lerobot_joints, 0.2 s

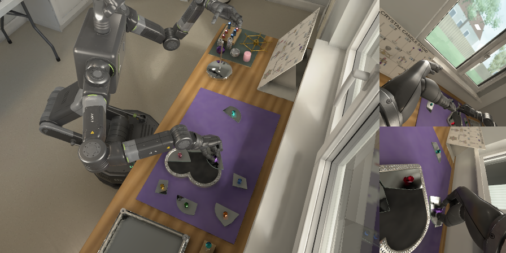R joints 83 82 -74 104 82 -43 -38, 549 -428 90, 41 -33 -85, 62 78 0, 4, tips 15 33 124, 17 58 125, 6 45 63, -10 42 56, -22 42 51. L joints 56 14 5 102 72 -74 59, 581 121 331, 0 -100 -5, -100 0 -5, 96, tips 15 12 123, 21 -106 124, 4 -106 125, -13 -107 122, -28 -104 102. Torso joints 171. Base. Camera 468 -1047 1193, -2 57 -82, 100 5 1
{"right_j1.pos": 83.2, "right_j2.pos": 82.2, "right_j3.pos": -73.6, "right_j4.pos": 104.1, "right_j5.pos": 82.2, "right_j6.pos": -42.9, "right_j7.pos": -38.3, "right_grip.pos": 4, "right_thumb_x.pos": 15.1, "right_thumb_y.pos": 33.2, "right_thumb_z.pos": 124.0, "right_index_x.pos": 17.0, "right_index_y.pos": 58.2, "right_index_z.pos": 125.5, "right_middle_x.pos": 6.3, "right_middle_y.pos": 45.4, "right_middle_z.pos": 62.8, "right_ring_x.pos": -9.8, "right_ring_y.pos": 42.2, "right_ring_z.pos": 56.1, "right_little_x.pos": -21.6, "right_little_y.pos": 41.6, "right_little_z.pos": 51.2, "left_j1.pos": 56.2, "left_j2.pos": 13.8, "left_j3.pos": 5.1, "left_j4.pos": 102.2, "left_j5.pos": 71.9, "left_j6.pos": -74.1, "left_j7.pos": 59.0, "left_grip.pos": 100, "left_thumb_x.pos": 15.0, "left_thumb_y.pos": 12.0, "left_thumb_z.pos": 123.1, "left_index_x.pos": 21.1, "left_index_y.pos": -105.6, "left_index_z.pos": 124.2, "left_middle_x.pos": 4.0, "left_middle_y.pos": -106.2, "left_middle_z.pos": 125.3, "left_ring_x.pos": -12.6, "left_ring_y.pos": -106.9, "left_ring_z.pos": 121.5, "left_little_x.pos": -28.1, "left_little_y.pos": -104.4, "left_little_z.pos": 102.2, "t1.pos": 171.0, "forward.pos": 0.0, "left.pos": 0.0, "turn_left.pos": 0.0}

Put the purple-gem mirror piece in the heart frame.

{"right_j1.pos": 79.8, "right_j2.pos": 89.8, "right_j3.pos": -74.8, "right_j4.pos": 110.0, "right_j5.pos": 79.5, "right_j6.pos": -38.3, "right_j7.pos": -33.9, "right_grip.pos": 0, "right_thumb_x.pos": 16.9, "right_thumb_y.pos": 47.6, "right_thumb_z.pos": 119.1, "right_index_x.pos": 18.8, "right_index_y.pos": 44.1, "right_index_z.pos": 120.3, "right_middle_x.pos": 6.3, "right_middle_y.pos": 45.4, "right_middle_z.pos": 63.1, "right_ring_x.pos": -9.9, "right_ring_y.pos": 43.4, "right_ring_z.pos": 55.7, "right_little_x.pos": -20.9, "right_little_y.pos": 40.7, "right_little_z.pos": 51.8, "left_j1.pos": 56.3, "left_j2.pos": 13.8, "left_j3.pos": 5.1, "left_j4.pos": 102.1, "left_j5.pos": 71.9, "left_j6.pos": -74.1, "left_j7.pos": 58.9, "left_grip.pos": 100, "left_thumb_x.pos": 15.0, "left_thumb_y.pos": 11.9, "left_thumb_z.pos": 123.1, "left_index_x.pos": 21.1, "left_index_y.pos": -105.6, "left_index_z.pos": 124.2, "left_middle_x.pos": 4.0, "left_middle_y.pos": -106.2, "left_middle_z.pos": 125.3, "left_ring_x.pos": -12.6, "left_ring_y.pos": -106.9, "left_ring_z.pos": 121.5, "left_little_x.pos": -28.1, "left_little_y.pos": -104.4, "left_little_z.pos": 102.2, "t1.pos": 171.0, "forward.pos": -0.2, "left.pos": 0.0, "turn_left.pos": 0.0}
